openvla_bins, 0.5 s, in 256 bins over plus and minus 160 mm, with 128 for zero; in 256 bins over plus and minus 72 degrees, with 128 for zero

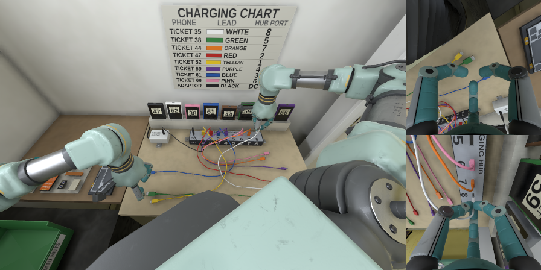R 245 -33 688, 9 64 76, 54 -67 50, 0, tips 0 -8 147, 6 4 147, -6 5 147. L -210 169 527, 0 64 77, -100 -3 2, 23, tips 0 20 133, 17 -9 132, -17 -10 132. Base. Head -33 50. Camera 598, 0 -64 -77

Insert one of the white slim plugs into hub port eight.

128 134 136 128 129 127 0 128 128 128 128 128 128 128 128 128 128 128 128 128 128 128 42 128 128 128 128 128 128 128 128 128 128 128 128 128 128
